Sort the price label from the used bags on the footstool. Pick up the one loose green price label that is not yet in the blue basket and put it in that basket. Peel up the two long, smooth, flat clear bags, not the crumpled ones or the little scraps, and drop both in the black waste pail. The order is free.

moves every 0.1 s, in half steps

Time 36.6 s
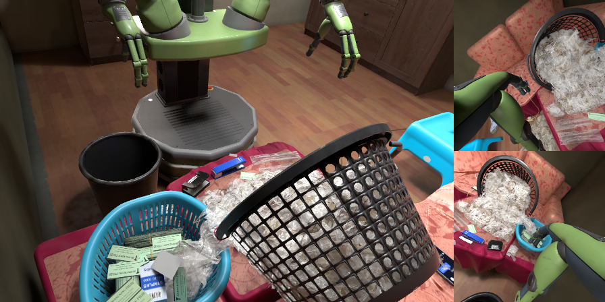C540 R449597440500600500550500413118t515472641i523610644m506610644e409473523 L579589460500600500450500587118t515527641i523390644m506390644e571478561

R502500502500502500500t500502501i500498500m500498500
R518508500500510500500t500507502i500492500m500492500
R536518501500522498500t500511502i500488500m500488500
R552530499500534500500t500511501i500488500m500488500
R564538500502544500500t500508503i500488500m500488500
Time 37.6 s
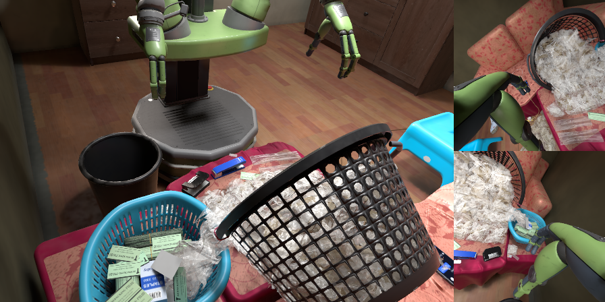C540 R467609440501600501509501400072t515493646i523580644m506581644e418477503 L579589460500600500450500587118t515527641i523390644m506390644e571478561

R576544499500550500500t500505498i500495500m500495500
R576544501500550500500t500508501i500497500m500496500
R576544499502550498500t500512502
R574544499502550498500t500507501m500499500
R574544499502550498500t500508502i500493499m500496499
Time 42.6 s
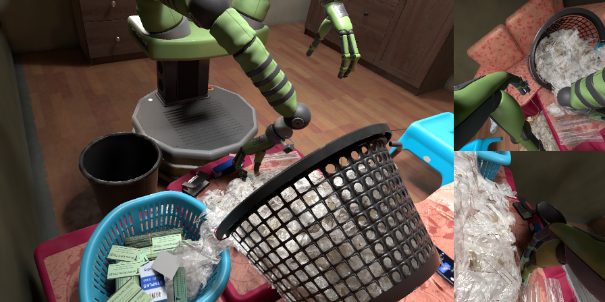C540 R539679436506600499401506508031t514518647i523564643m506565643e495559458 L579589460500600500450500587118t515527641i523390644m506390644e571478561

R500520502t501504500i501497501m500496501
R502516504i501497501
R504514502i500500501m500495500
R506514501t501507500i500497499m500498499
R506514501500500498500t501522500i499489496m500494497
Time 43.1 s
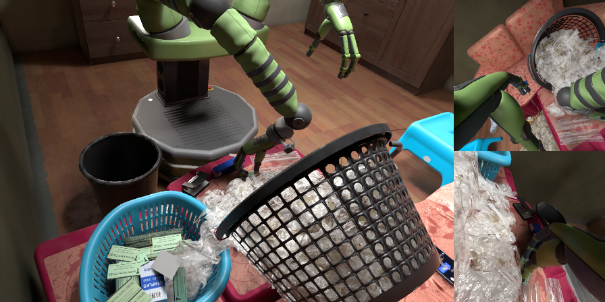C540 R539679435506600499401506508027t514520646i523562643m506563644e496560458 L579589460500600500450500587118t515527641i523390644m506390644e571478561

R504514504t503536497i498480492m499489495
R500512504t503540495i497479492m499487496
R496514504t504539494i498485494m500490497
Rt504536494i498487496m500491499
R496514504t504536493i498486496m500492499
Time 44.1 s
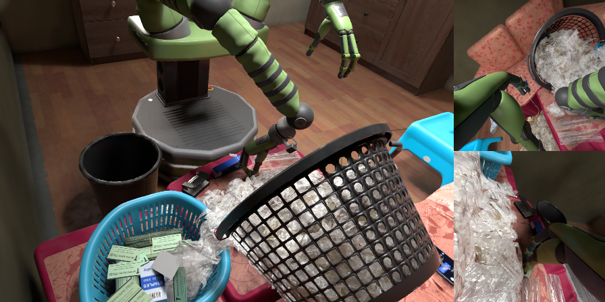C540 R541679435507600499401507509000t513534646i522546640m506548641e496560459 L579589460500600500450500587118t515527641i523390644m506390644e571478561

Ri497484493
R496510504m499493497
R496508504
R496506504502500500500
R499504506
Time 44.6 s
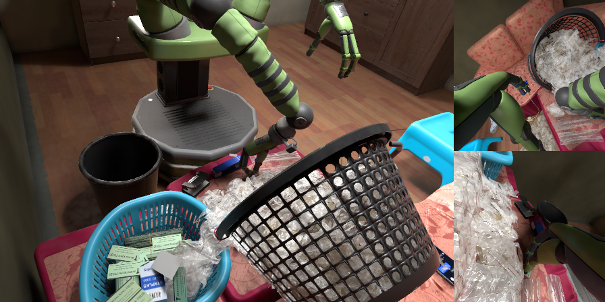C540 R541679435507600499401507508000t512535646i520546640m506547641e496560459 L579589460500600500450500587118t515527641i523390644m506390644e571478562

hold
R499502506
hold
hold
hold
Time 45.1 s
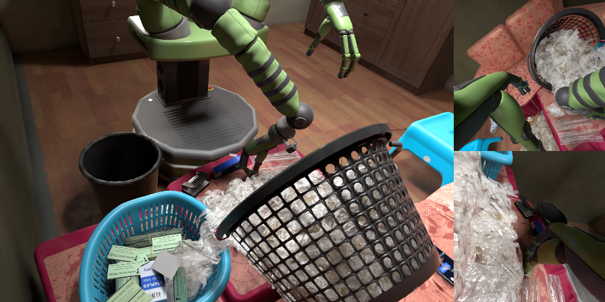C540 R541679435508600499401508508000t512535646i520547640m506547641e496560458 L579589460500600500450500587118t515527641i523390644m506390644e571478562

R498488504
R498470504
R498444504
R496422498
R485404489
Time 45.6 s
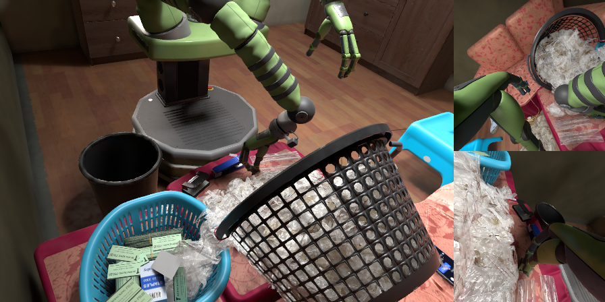C540 R541672436507600499401507508000t512536647i520547640m506548641e494554458 L579589460500600500450500587118t515527641i523390644m506390644e571478562

R470400477
R450410462
R437430452
R435450450
R444466455
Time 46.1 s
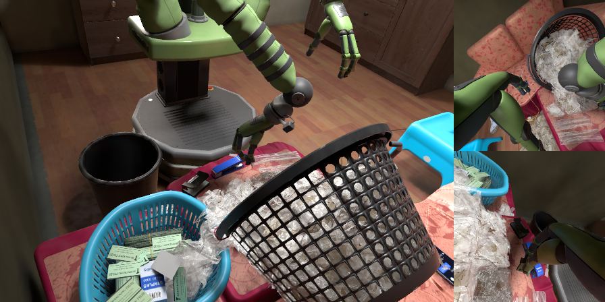C540 R532656428508600499401508508000t512536647i520547640m506548641e485541455 L579589460500600500450500587118t515527641i523390644m506390644e571478562

R461478471
hold
hold
hold
hold
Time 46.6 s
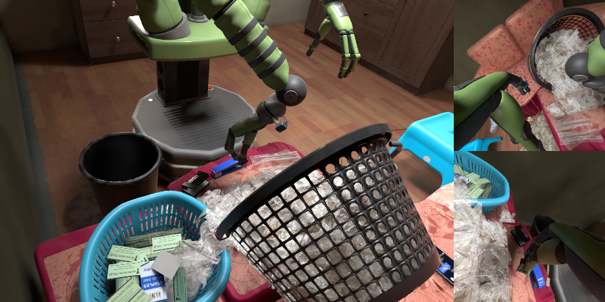C540 R528654425507600500401507508000t512536647i520547640m506548641e481539454 L579589460500600500450500587118t515527641i523390644m506390644e571478562

R480490484500488500500
R459482468500476500500
R437470448500464500500
R426466439500458500500
R422462433498454500500
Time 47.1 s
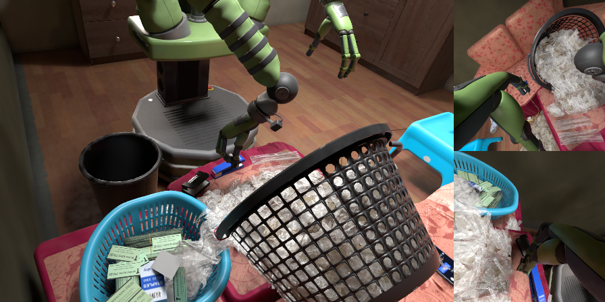C540 R520650418508600501401508492000t512536647i520547641m506548641e474534453 L579589460500600500450500587118t515527641i523390644m506390644e571478562

R417462431498452500500
R417464429498452500500
R419466427500452500500
R421470423500452500500
R423472423500452500500
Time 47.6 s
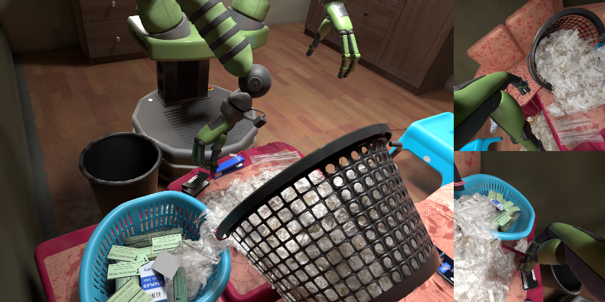C540 R504644404507600503408508461000t512536646i520547641m506548641e461526452 L579589460500600500450500587118t515527641i523390644m506390644e571478562

R422476419500452500500
R424476417498452500500
R426480414498452500500
R428482414498450500500
R430486412498450500500
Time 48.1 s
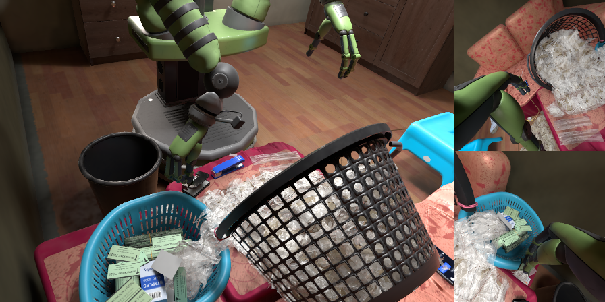C540 R489640387506600505426508433000t512536646i520547641m506548641e448522452 L579589460500600500450500587118t515527641i523390644m506390644e571478562

R430486412500452500500
R432488412500452500500
R432488412500452500500
R432492412498452498500
R432498412498452498500
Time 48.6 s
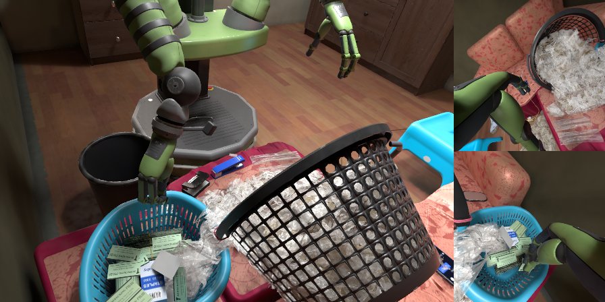C540 R475638369503600508453508412000t511537646i520546641m506548641e436525451 L579589460500600500450500587118t515527641i523390644m506390644e571478562

R432512412498454498500
R434528414498460500500
R443558427498472500500
R454582442
R470594463
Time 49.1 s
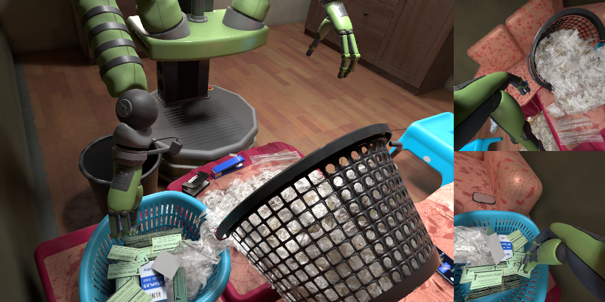C540 R463645353502600508475508403000t511537646i520546641m506549641e429538447 L579589460500600500450500587118t515527641i523390644m506390644e571478562

R482590478
R491574489
R493556495
R496534498
hold
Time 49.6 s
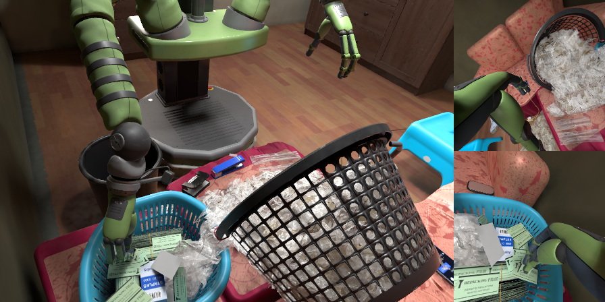C540 R460660350502600508476508403000t511537646i520546641m506549641e430550444 L579589460500600500450500587118t515527641i523390644m506390644e571478562

hold
hold
hold
hold
hold
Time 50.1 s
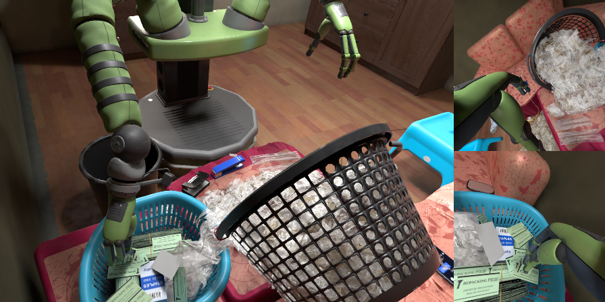C540 R460661350502600507476508403000t511537646i520546641m506549641e430551444 L579589460500600500450500587118t515527641i523390644m506390644e571478562

hold
R502496502
hold
hold
R500494502t506531493i499486493m500493497
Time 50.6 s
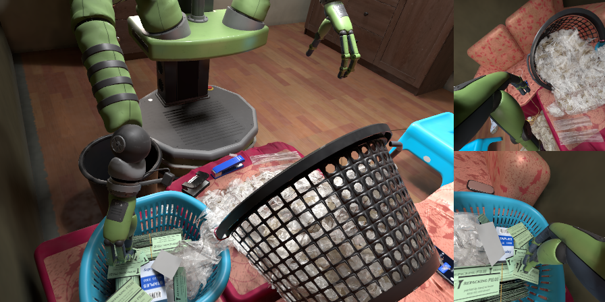C540 R461661350502600507476508403000t511537646i520546641m506549641e430551444 L579589460500600500450500587118t515527641i523390644m506390644e571478562

Rt505513499i501497499m500501500
R500492502t504491501i502510502m500510502
R500492502t503484500i502515503m500512502
Rt503480500i501515503m500511502
Rt501488500i501508502m500505501
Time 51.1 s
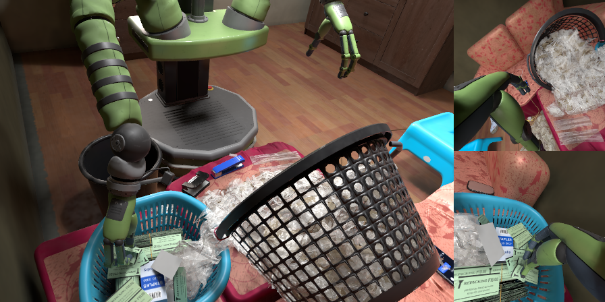C540 R461660350502600507476508403022t515523647i523560644m506561644e430550444 L579589460500600500450500587118t515527641i523390644m506390644e571478562

Rt500497500i500502500
hold
hold
hold
R500468502t500494500i500506500m500506500 L496512502500502500500t500495502i500505500m500506500
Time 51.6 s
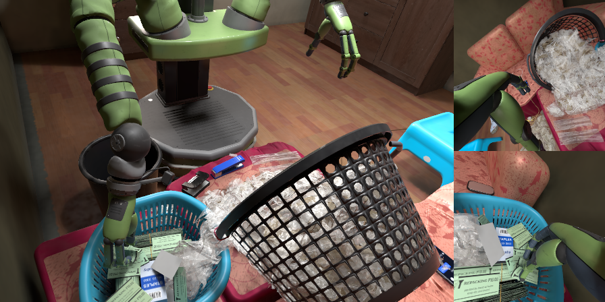C540 R461660350502600507476508403027t515520647i523562644m506562644e430550444 L579589460500600500450500587118t515527641i523390644m506390644e571478562

R500438504t500488499i500512500m500511500 L492528503t500490502i500511500m500511500
R501400506t500483499i500516500m500516500 L486544503500506500500t500489502i500512500m500512500
R499378514i500512500 L482554504502506502500t500491503i500512500m500512500
R497368534t500492499 L478564504502508502500t500491501i500512500m500512500
R495366557 L476570502502508502500t500491500i500512500m500512500
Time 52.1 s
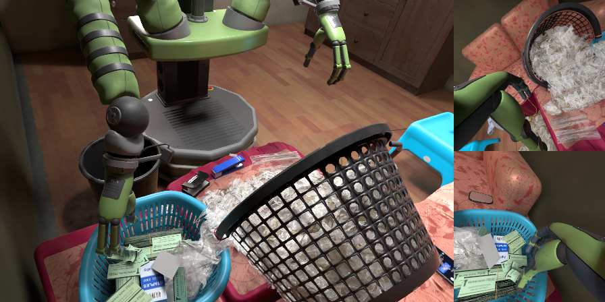C540 R461643351502600507476507403060t515503646i523579644m506579644e427537447 L576597460500600501453499588093t515514645i523407644m506407644e569480557

R493374579 L474576502502508502500t500495498i500512500m500512500
R490380593 L474578502502508502500t500497498i500512500m500512500
R489388601 L474580502502508502500t500499497i500512500m500512500
R490392607 L474582504502510500500t500494499i500505500m500505500
R490394609 L474582504500510500500t500491502i500505500m500505500
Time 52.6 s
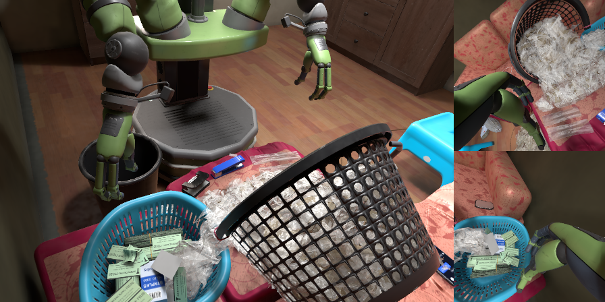C540 R459620368502600507476507403062t515502645i523579644m506579644e420512460 L571613460499600503458497591069t515508643i523424644m506424644e563485546

R492398609 L472582503500510502500t500488502
R491404601 L472582503500508502500t500489502
R492414591 L472582503502508502500t500490501
R493430575 L472582503502510502500t500493502i500506499m500503499
R496444561 L474580502502510502500t500499500i500501500m500501500
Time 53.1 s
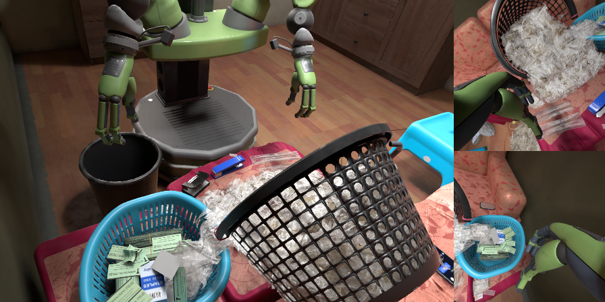C540 R457602388502600507476507403062t515502645i523579644m506579644e416494478 L566630461499600505464495593051t515493646i523428644m506427644e569494536

R498464538 L474578502502510502500t500497501i500502500m500501500e532558453
L476574502500508502500t500499499i500497500m500499500e524558456
L478568502500508500500i500498500m500499500e520554458
L480562502500506500500
L482554502500506500500
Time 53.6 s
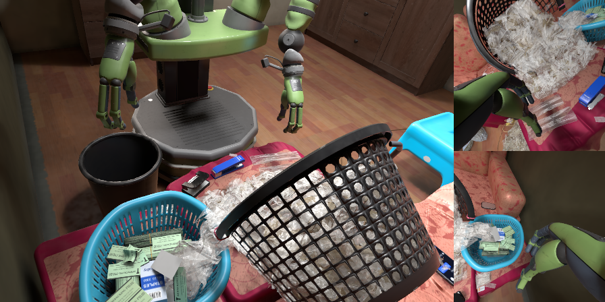C540 R456598392502600507476508403062t515502645i523579644m506579644e415490482 L561645461499600506470494595048t516490646i523428644m506427643e574505527

L484548501502506502500
L488538501
L490532503t499502500
L492522503500502500500
L494516503
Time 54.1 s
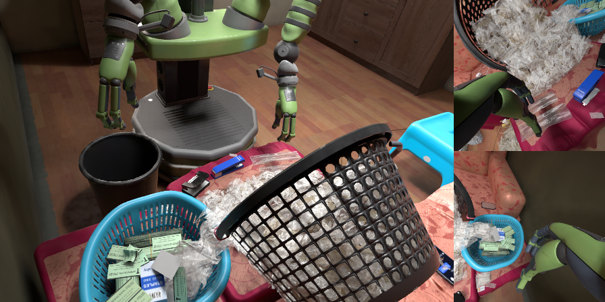C540 R456598392502600507476508403062t515502645i523579644m506579644e415490482 L558653461498600507473492596049t515491646i523427644m506427643e576512523

L498508500
hold
hold
hold
L500498502
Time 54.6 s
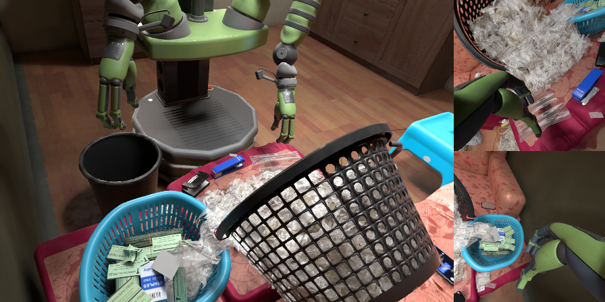C540 R456598392502600507476508403062t515502645i523579644m506579644e415490482 L558654461498600507473493596049t515492646i523427644m506427643e576513522

hold
hold
L500496504
hold
hold
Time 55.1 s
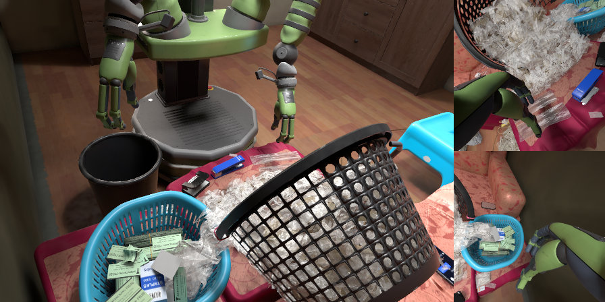C540 R456598392502600507476508403062t515502645i523579644m506579644e415490482 L558654461498600507473493596049t515492646i523427644m506427643e577513522

hold
L502520500t500498500i500502500m500502500e503520490
L502544500t500495500i500505500m500505500e510542479
L502572500e517566468
L502584500t500495500i500505500m500505500e523578466
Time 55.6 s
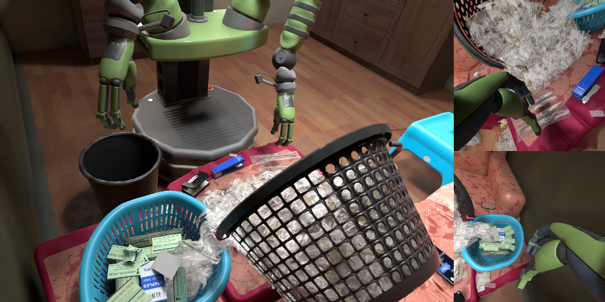C540 R456598392502600507476508403062t515502645i523579644m506579644e415490482 L558659461498600507473493596041t515488646i523431644m506431643e578517520

L502586500t500497501i500502500m500501500e523582466
L502580500t500487501i499508498m500504499e519578470
L500570500t500497501i500502500m500501500e516568476
L500558500t500490500i499505498m500503499e512558481
L500544502t500505499i501497501m500500501e511546487
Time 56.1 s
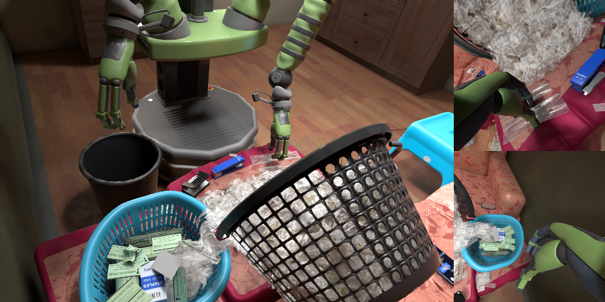C540 R456598392502600507476508403062t515502645i523579644m506579644e415490482 L558675461498600507473492596028t515479647i523437643m506435643e581532514

L502532502t500505499e507532491
L500518502m500499501
hold
hold
Li500499501
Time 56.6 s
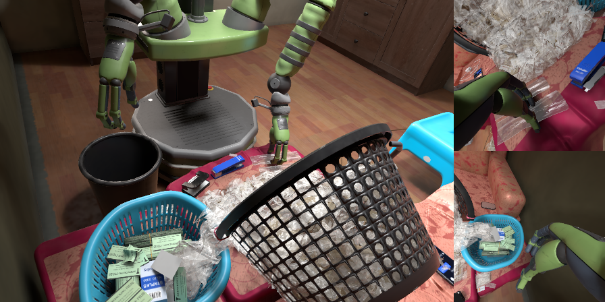C540 R456598392502600507476508403062t515502645i523579644m506579644e415490482 L558679460498600507473493596033t515483647i523436643m506435644e582536513

hold
Li500498501
Lt500495500i500504500m500505500
L500500504
Lt500495500i500504500m500505500
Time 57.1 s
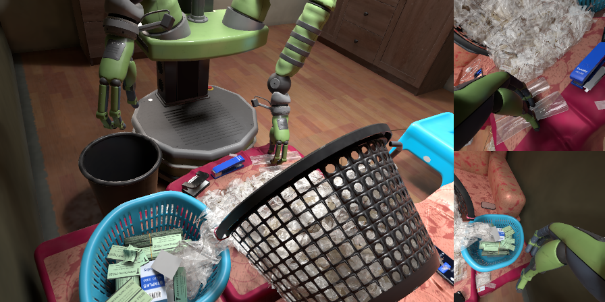C540 R456598392502600507476508403062t515502645i523579644m506579644e415490482 L558679460498600507473493596027t515480647i523438643m506438644e582536513

Lt500495500i500504500m500505500
L500500504502500502500t500495500i500504500m500505500
L500500502504500502500t500495500i500504500m500505500
Lt500495500i500504501m500505500
L500498500504500502500t500495500i500504501m500505500
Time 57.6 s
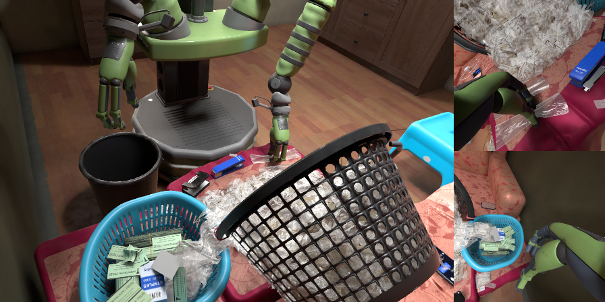C540 R456598392502600507476508403062t515502645i523579644m506579644e415490482 L558679461498600508473491596014t515474647i523444644m506446644e582536513

L500500500506500501500i500505500m500505500
Lt500496500i500506500m500505500
L500502500506500501500t500496500i500506500m500505500
Lt500496499i500505500m500505500
L500500502504500502500i500505500m500505500
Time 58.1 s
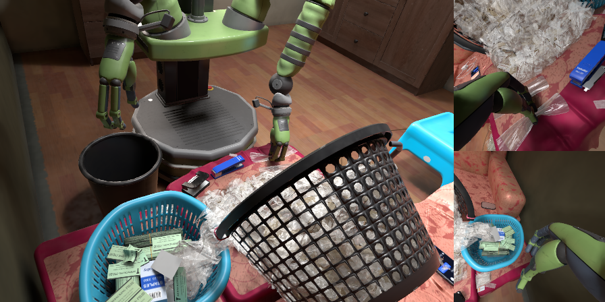C540 R456598392502600507476508403062t515502645i523579644m506579644e415490482 L558679461497599512473488596002t515469646i523452644m506453644e579535513

Lt500496500i500505500m500506500
L500500502t500499500i500505500m500506499
L500502502t500493500i499504498m500503498
Lt501477497i496511493m500506495
Lt503462494i494518489m499510493
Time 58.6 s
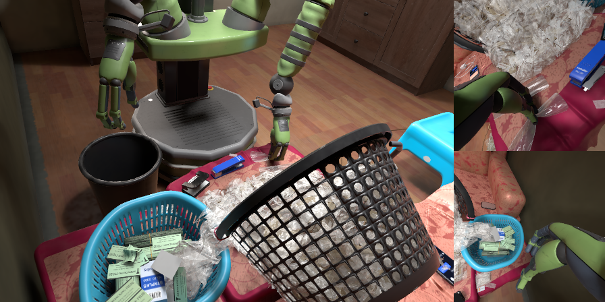C540 R456598392502600507476508403062t515502645i523579644m506579644e415490482 L558679461496599513473486595000t515469646i523456644m506456644e579534512

Lt503458491i494521487m499513492
hold
hold
Lt504459491
hold
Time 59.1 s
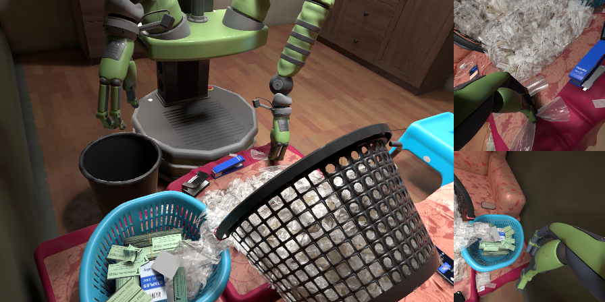C540 R456598392502600507476508403062t515502645i523579644m506579644e415490482 L558679461496599513473486595000t514467646i522456643m507456644e579534512

L502498500
L502486500
L502470500
L500444500e483448514
L498420502e474426520
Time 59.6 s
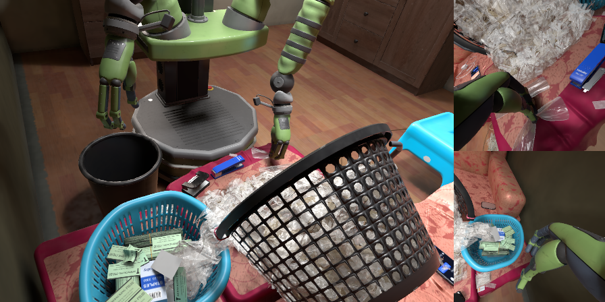C540 R456598392502600507476508403062t515502645i523579644m506579644e415490482 L558676461496599513473486595000t514467646i522455644m507456644e578531513

L488398501e456406528
L474384500
L448394499
L424412499
L413440498e406448509
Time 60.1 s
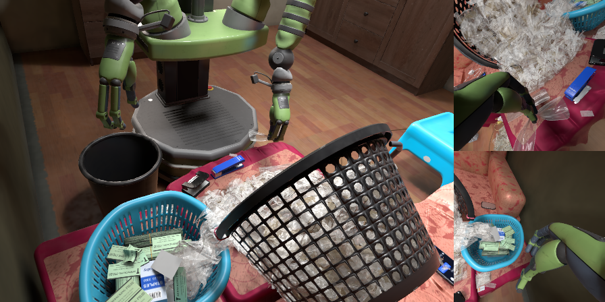C540 R456598392502600507476508403062t515502645i523579644m506579644e415490482 L552656460496599513473487595000t514467646i522455644m507456644e568513519

L420458499
L444474499
L470486501
hold
hold
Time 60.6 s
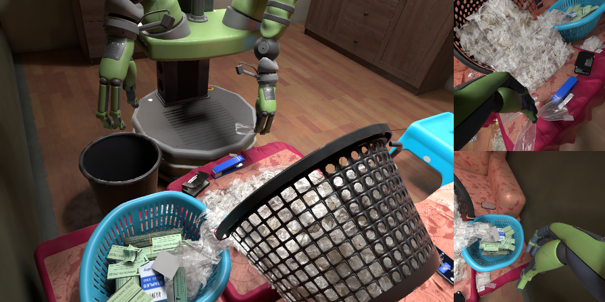C540 R456598392502600507476508403062t515502645i523579644m506579644e415490482 L541651460496599513473486595000t514467646i522455644m507456644e557508520

hold
L470502501500508500500
L440504498498514500500
L399508497498524500500e456514484
L379510497496528500500e444518483
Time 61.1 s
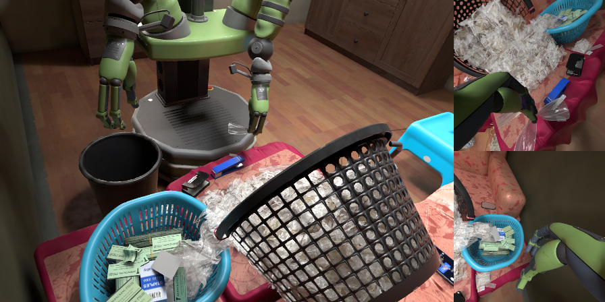C540 R456598392502600507476508403062t515502645i523579644m506579644e415490482 L534651460497599513479487597000t514467646i522455644m507456644e554509519

L361512499496532500500e434522482
L353512497496534502500e430524482
L349512496496536502500e426526483
L349512498496536502500e422528485
L349514500494536501500e420532485
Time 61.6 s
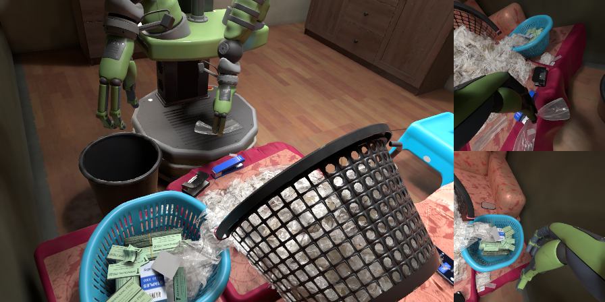C540 R456598392502600507476508403062t515502645i523579644m506579644e415490482 L505654458499599511502489599000t514467646i522456643m507455644e539514515

L350518506496536500500e419536487
L350522510494536503500e421540489
L351526514496536502500e421544491
L351530522496536502500e423548493
L354534525496534502500e423552493
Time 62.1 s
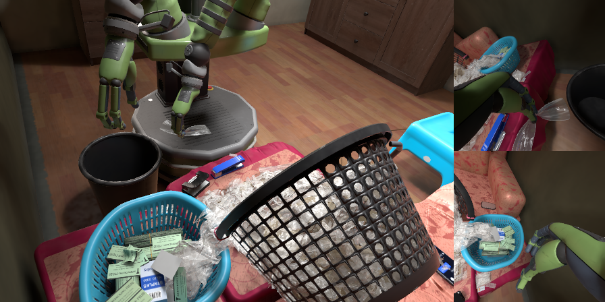C540 R456598392502600507476508403062t515502645i523579644m506579644e415490482 L476659460501600509526491596000t514467646i522456643m507455644e523521513

L356540533494534503500e425556495
L361544537494536503500
L361548543494536503500
L366550546496536502500
L366554548496536502500e422572507
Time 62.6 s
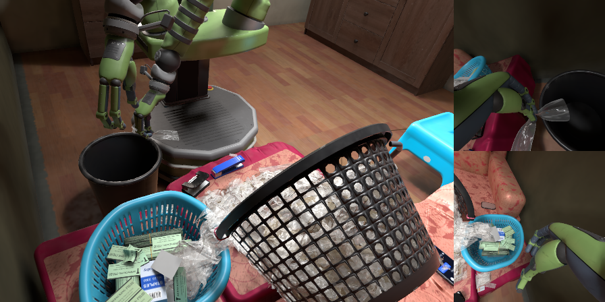C540 R456598392502600507476508403062t515502645i523579644m506579644e415490482 L448668467502600505549494587000t513466646i522456643m507455644e508533513

L370562548496536502500e421578511
L376574546494536503500
L387586540494534503500
L409604533496526502500
L430616525e449626513
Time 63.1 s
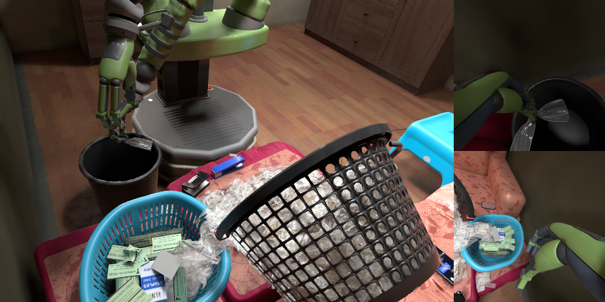C540 R456598392502600507476508403062t515502645i523579644m506579644e415490482 L424683475502600502568497573000t513466646i522456643m507454644e493550515

L453618518
L473610513498502500500i495522488
L485590507
L490570505
L494542503
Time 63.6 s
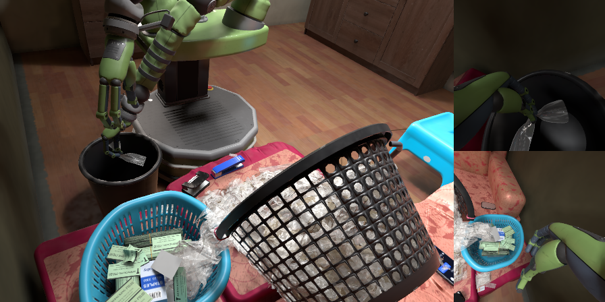C540 R456598392502600507476508403062t515502645i523579644m506579644e415490482 L417704477503600502570497571000t513467646i522456644m507454644e487571518

hold
hold
hold
hold
hold
